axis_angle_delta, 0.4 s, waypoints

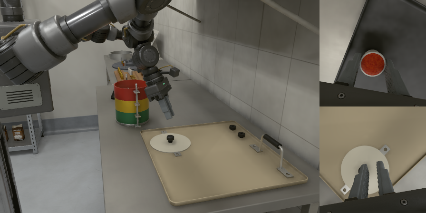R 497 -264 135, 31 -26 -92, -66 -75 0, 16. L 688 490 38, 17 -2 -99, -15 -99 -1, 41. Base. Camera 133 -1055 484, 36 87 -35, 92 -38 0

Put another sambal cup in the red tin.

right position: 0.0 0.0 0.0
left position: -0.6 -1.8 8.1; rotation: 0.00 -0.01 -1.00 8.8; gripper: 3.9
base: 0.0 0.0 0.0
